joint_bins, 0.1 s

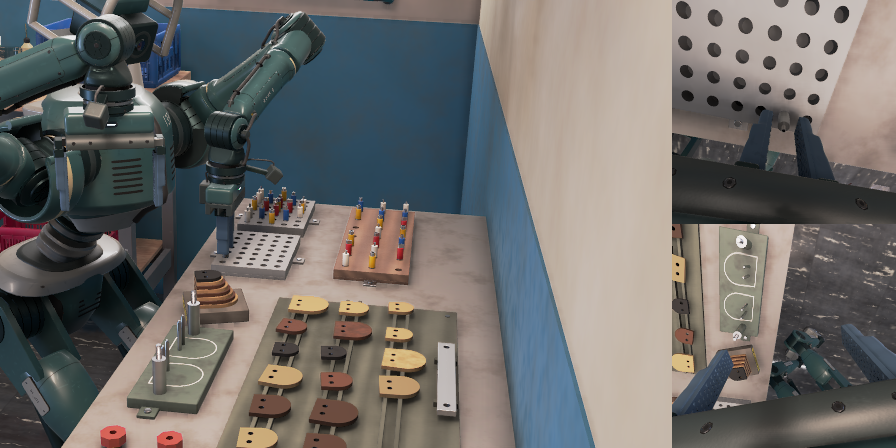R joints 151 60 -122 86 -63 114 -112, 397 -398 247, 0 0 -100, -71 -71 0, 110. L joints 131 8 -113 113 125 -63 110, 312 -17 44, -1 0 -100, 38 -93 -1, 24. Torso joints 256. Base. Camera 1211 -1290 640, -44 83 -33, 88 48 4

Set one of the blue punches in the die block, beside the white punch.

128 128 128 128 128 128 128 255 130 129 131 127 131 124 127 56 128 128 128 128
